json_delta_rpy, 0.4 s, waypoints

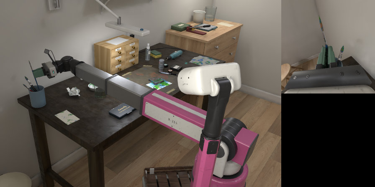R 521 865 944, -41 90 -15, 91 41 0, 5. Camera -904 453 1604, 87 -10 -49, -10 -99 3

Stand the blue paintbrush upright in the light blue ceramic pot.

{"arm": {"position": {"x": -3.3, "y": 4.4, "z": -49.4}, "rotation": {"roll": -6.5, "pitch": -2.8, "yaw": 0.2}, "grip": 0.01}}
